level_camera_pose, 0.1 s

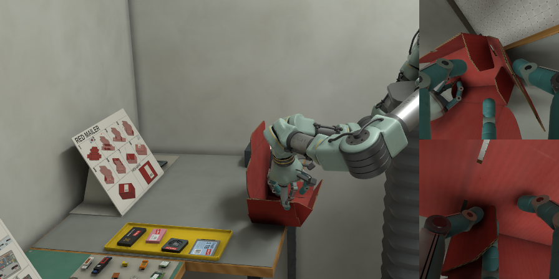R 197 714 1767, -24 97 -3, -41 -13 -91, 28, tips 0 -16 148, 41 23 147, 3 1 138. L 199 614 1508, 14 88 46, -27 48 -84, 62, tips 0 40 147, 33 -19 146, -34 -19 147. Base. Camera 1520, -1 28 96, 100 5 0
R549679692476597497459487409028t500500500i500500500m500500500 L550654627514588546473548416062t500500500i500500500m500500500 B500500500

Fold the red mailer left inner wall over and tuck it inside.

R549681691474597498460488409038t500522489i505504502m509479483 L552649636513590542473544414060t500498500
